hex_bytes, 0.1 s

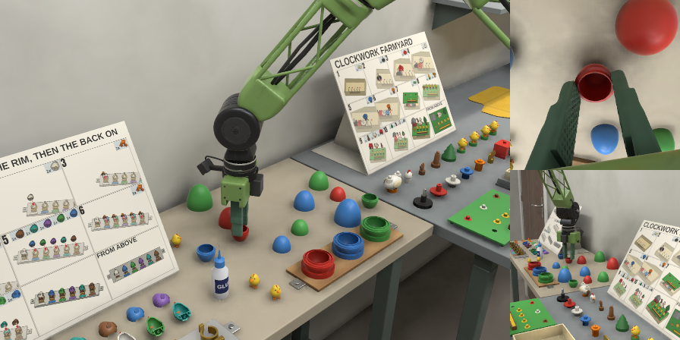R -23 675 1018, 0 100 0, 22 0 97, 32. Base. Camera 699, 1 47 88, 100 -1 0

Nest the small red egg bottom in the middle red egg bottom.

7F87FB7A5800800800BDF800800800
